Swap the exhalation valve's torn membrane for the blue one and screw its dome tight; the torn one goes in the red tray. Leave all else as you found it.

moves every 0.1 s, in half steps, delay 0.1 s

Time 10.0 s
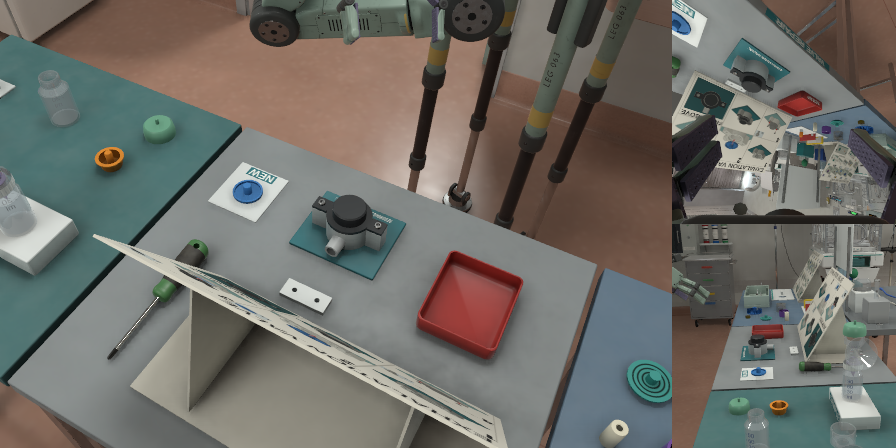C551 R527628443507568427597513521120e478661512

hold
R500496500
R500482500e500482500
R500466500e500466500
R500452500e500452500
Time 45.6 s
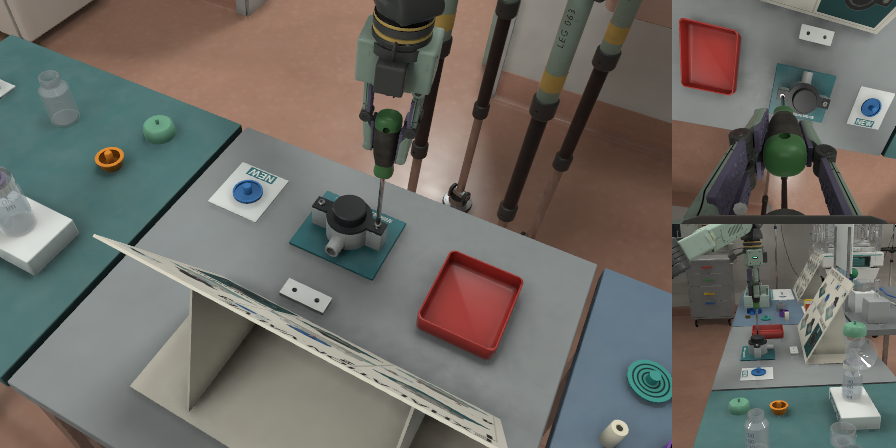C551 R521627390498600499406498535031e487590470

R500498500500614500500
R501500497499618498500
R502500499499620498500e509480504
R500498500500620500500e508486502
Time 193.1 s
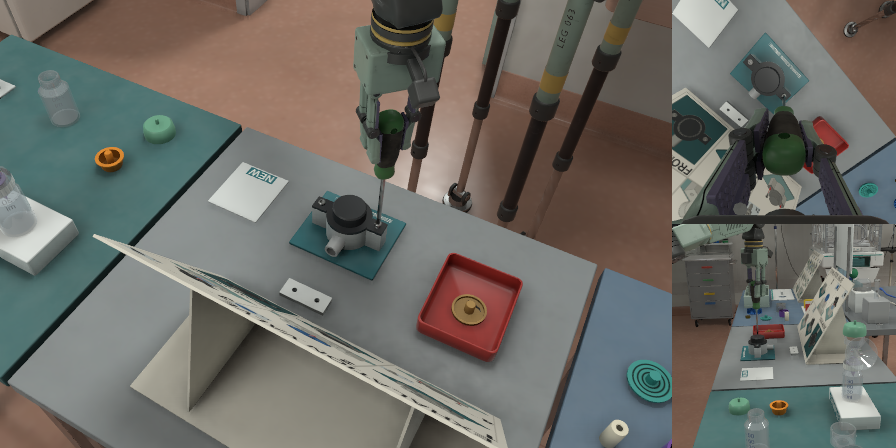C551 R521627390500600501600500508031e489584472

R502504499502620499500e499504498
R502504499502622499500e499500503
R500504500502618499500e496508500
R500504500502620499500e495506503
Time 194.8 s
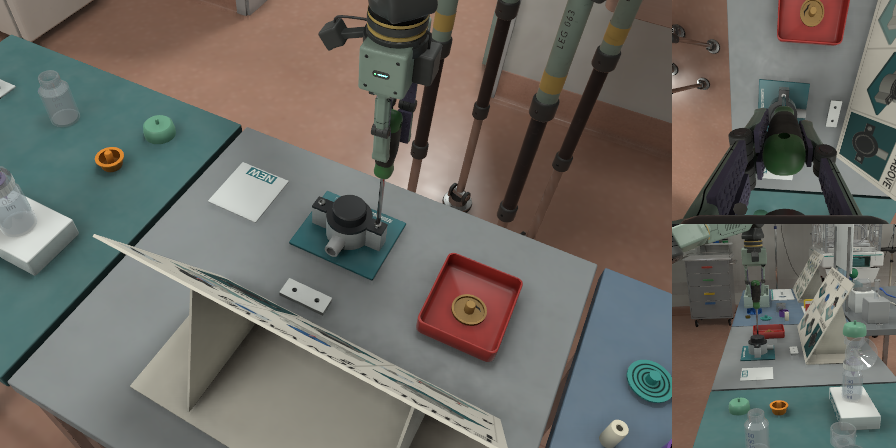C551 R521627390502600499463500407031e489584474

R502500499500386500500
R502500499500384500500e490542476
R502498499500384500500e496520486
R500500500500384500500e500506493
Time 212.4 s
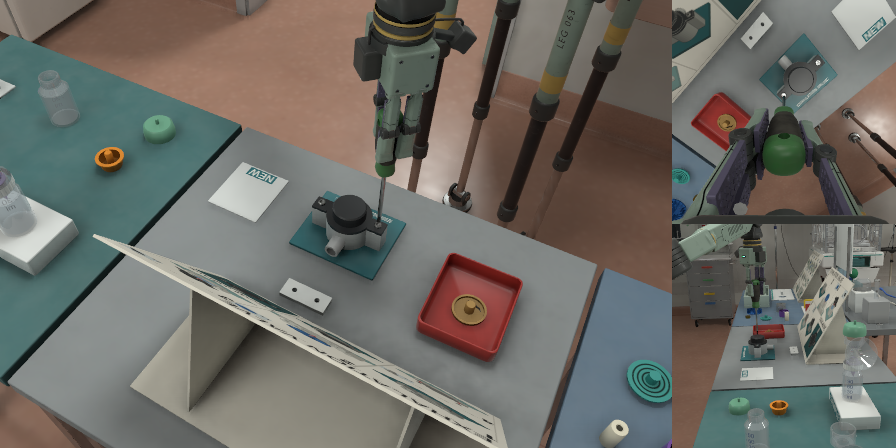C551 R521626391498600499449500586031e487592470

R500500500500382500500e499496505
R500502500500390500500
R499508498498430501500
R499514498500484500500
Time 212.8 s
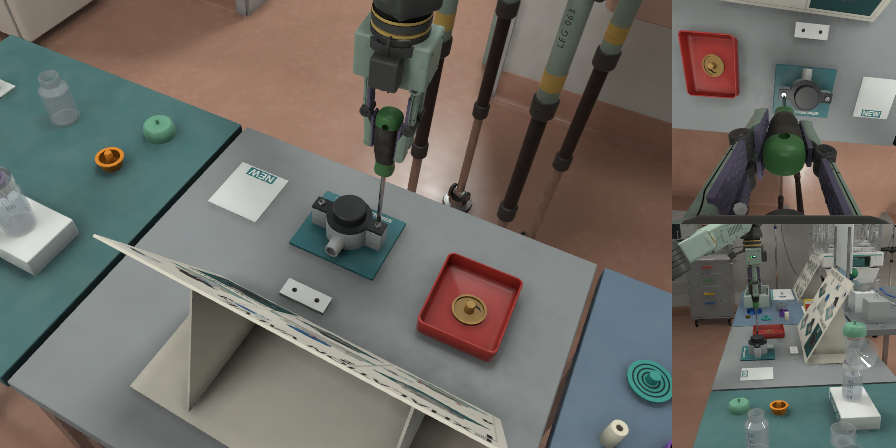C551 R521627391499600498405500530031e486594470

R500510500500544500500
R501506502500592500500
R501504502500616500500
R500504500500622500500
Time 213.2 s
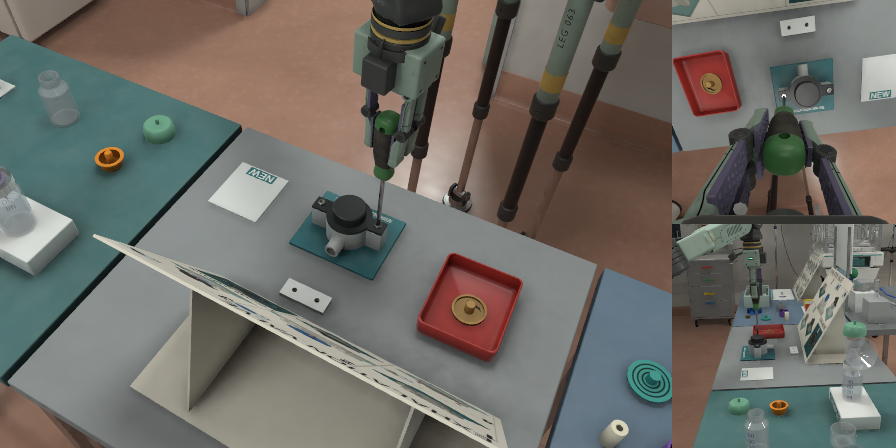C551 R521628391498600498434500575031e487590472

R502504499502622499500e511470507
R502504499502618499500
R502504499500620500500e507486500
R500504500500622500500e504492500
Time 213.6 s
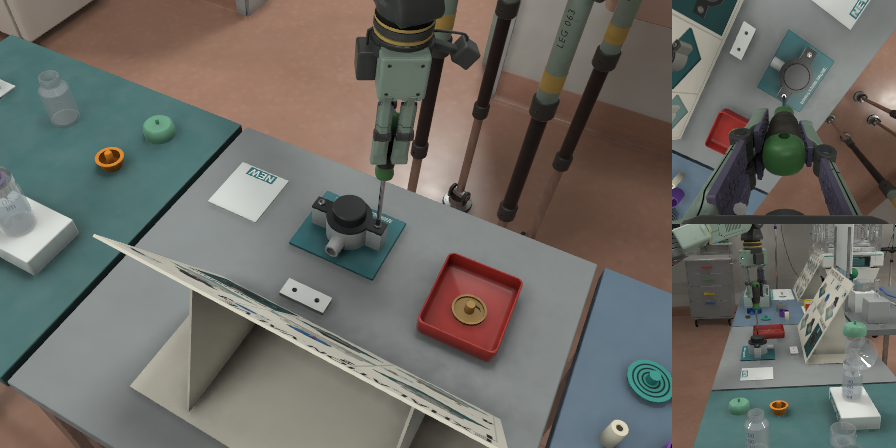C551 R521628391498600500517500599031e489584472

R500504500502620499500e500502496
R500504500502618499500e502498499
R500504500502618499500e499504498
R500504500502622499500e502498499
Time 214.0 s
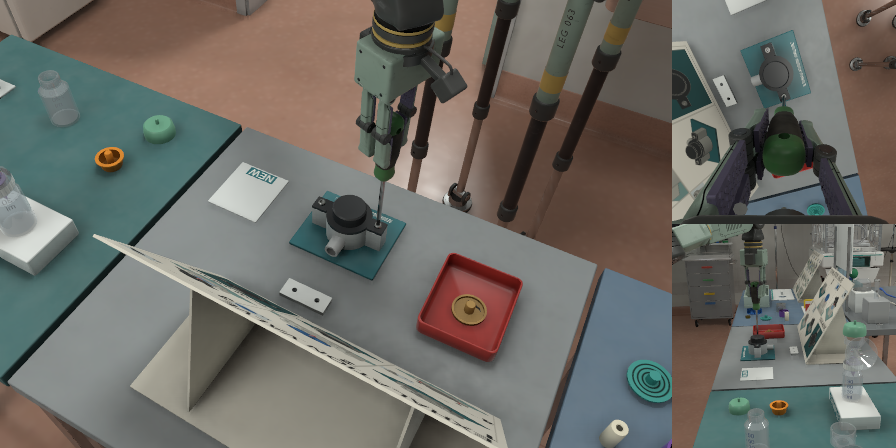C551 R521628391499600501587500550031e489584472

R502504499502620499500e499504498
R502504499502618499500e500502500
R500504500500620500500e496508498
R500504500500620500500e498500504
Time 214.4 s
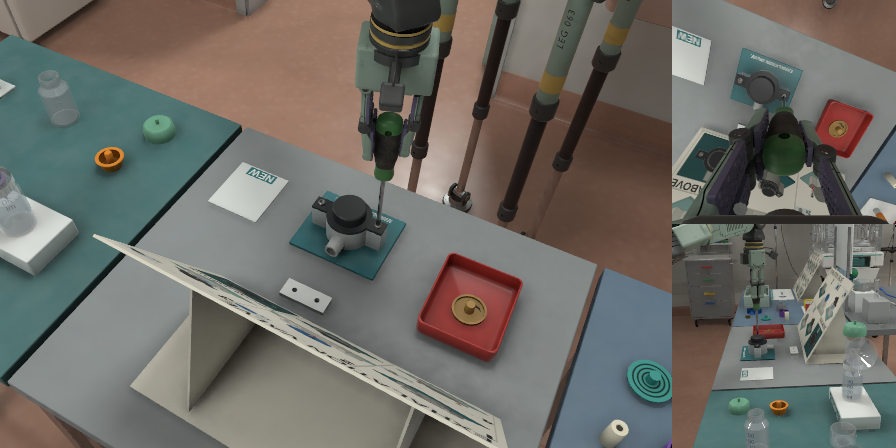C551 R521628390500600502594500465031e489584472

R500504500502622499500e497506502
R500504500502622499500e498504504
R500504500500618500500e495506503
R500504500500618500500e496502505
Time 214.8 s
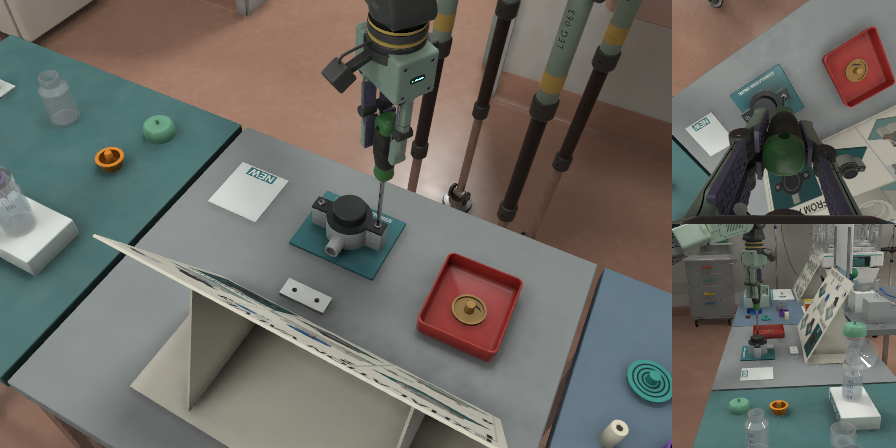C551 R521628390501600501532500405031e489584473

R500504500502620499500e495510503
R500504500501612497500e498504504
R500504500500570500500
R500504500500528500500
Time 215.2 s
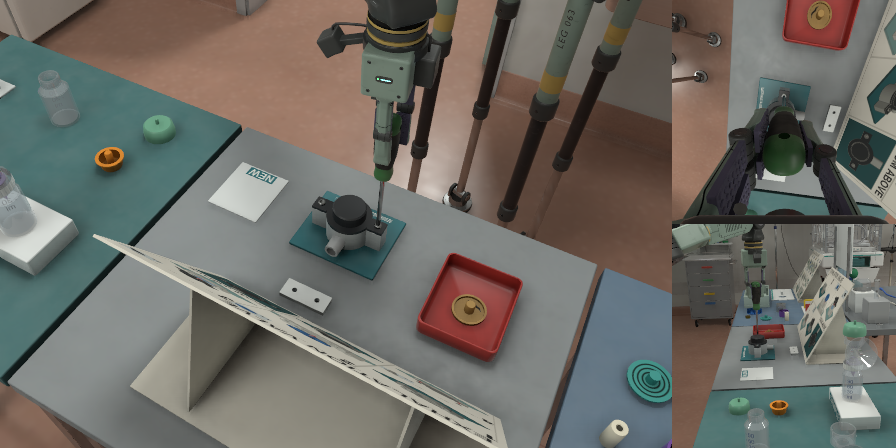C551 R521628390501600499460500408031e489584474

hold
hold
R500496500500494500500
R500490500500482500500
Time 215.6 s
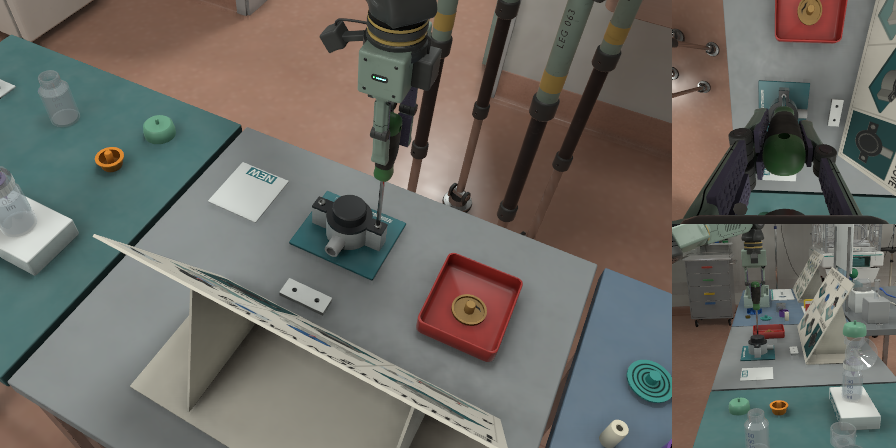C551 R521628390501600499459500409031e489584474

R500490500500444500500
R500494500500404500500
R500500500500384500500e488544477
R502500499500384500500
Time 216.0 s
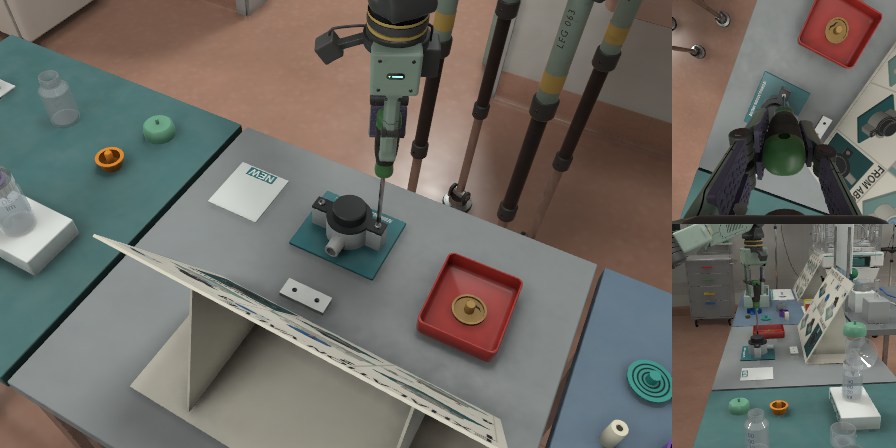C551 R521627390502600500518500402031e487590471

R502500499500384500500e499516487
R500500500500382500500e502504492
R500500500500380500500e501500495
R500500500500382500500e501498497
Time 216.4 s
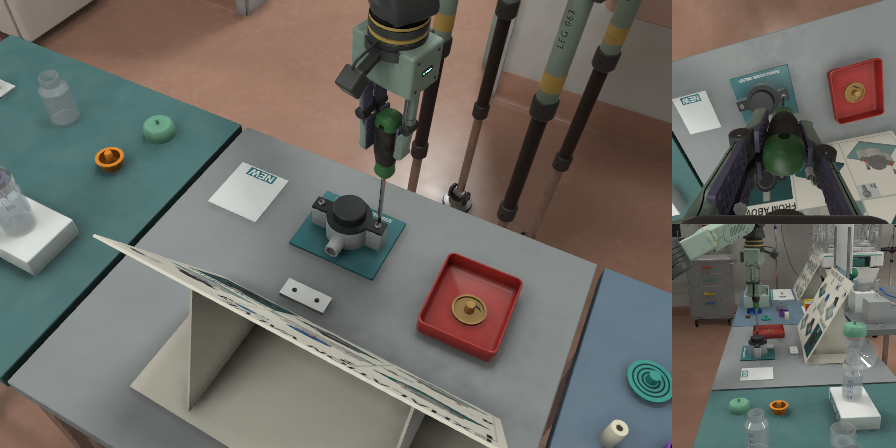C551 R521627390501600502587500451031e487592469

R500500500500384500500e502496499
R501498502500382500500e503496501
R501498502498382501500e499504498
R500500500498382501500e499498503
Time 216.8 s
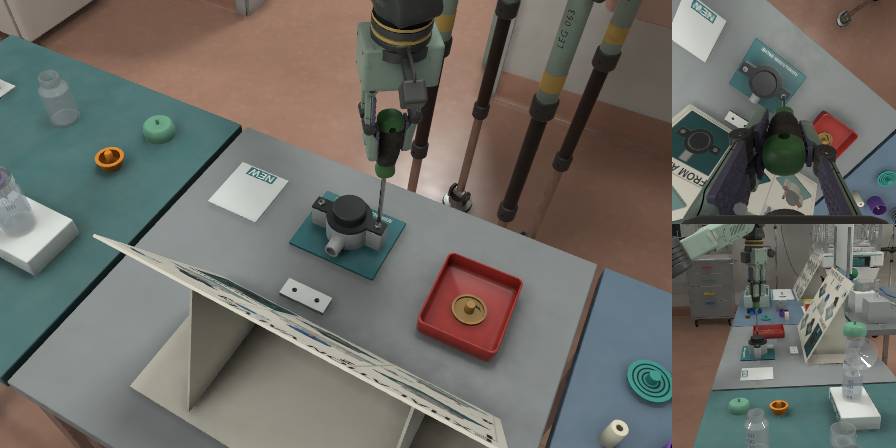C551 R521627390499600502594500535031e487592468

R500500500500384500500
R498500501500382500500e500496504
R500500500500384500500e499498505
R501500502500384500500e499498505
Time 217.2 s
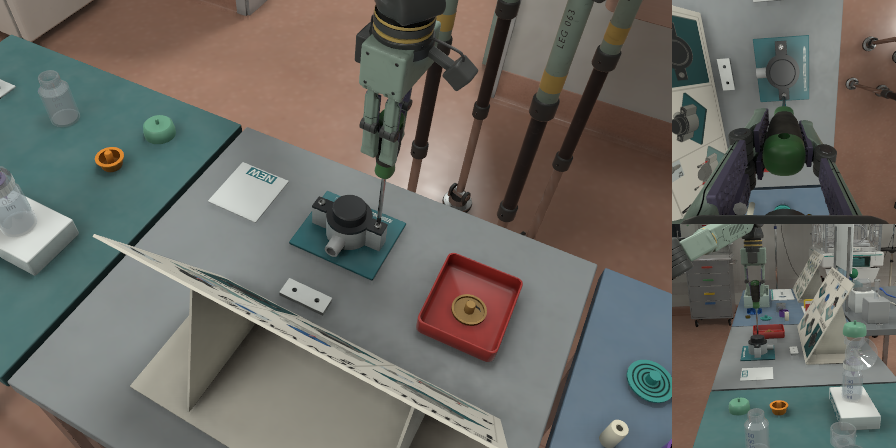C551 R521627391498600500534500594031e487592469

R500500500500380500500e498502504
R498500501500382500500e497506502
R500498500500380500500e498502504
R500500500500384500500e499500503
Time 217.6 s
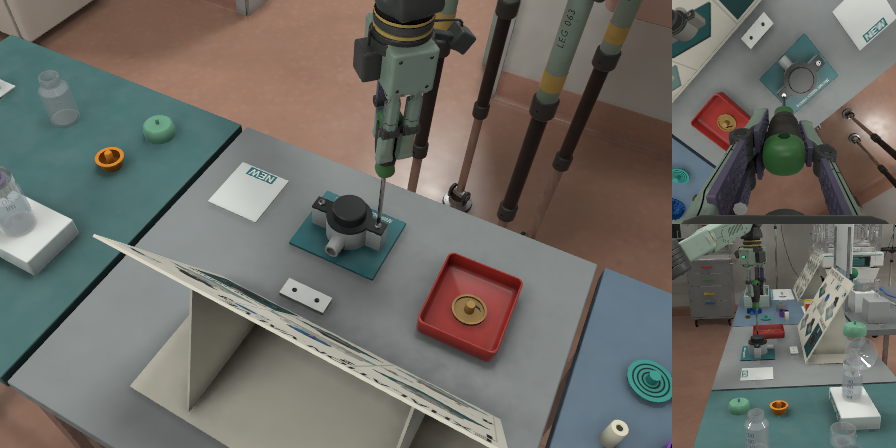C551 R521627391498600499450500586031e486593470

R500500500500382500500e500496504
R497502499500390500500
R497506499500432500500
R500514500500480500500
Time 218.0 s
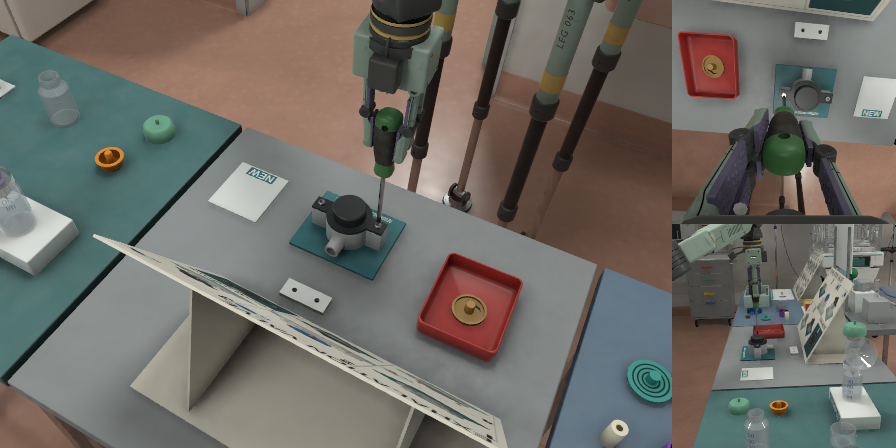C551 R521627391500600498405500531031e486595470

R503510501500542500500
R501504502500588500500
R500504500500608500500
R500506500502612499500
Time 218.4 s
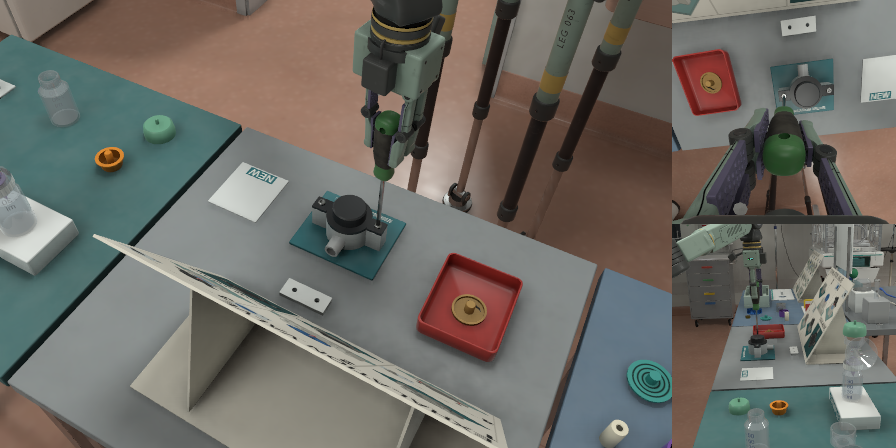C551 R521628391499600498431500573031e487591471

R502504499502616499500e510472505
R502504499500614500500
R502504499500614500500
R500504500500616500500e504492500
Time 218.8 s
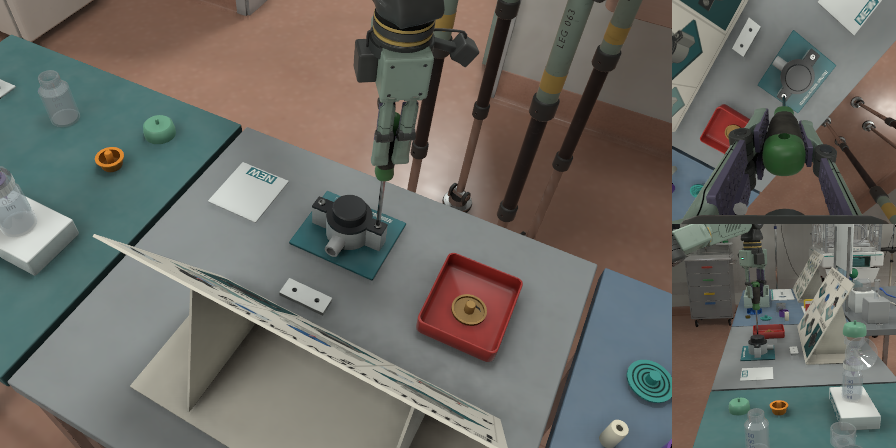C551 R521628391498600500508500600031e489584473

R500504500500614500500e500502496
R500504500502614499500e499506494
R500504500502616499500e501500497
R500504500502616499500e500506496
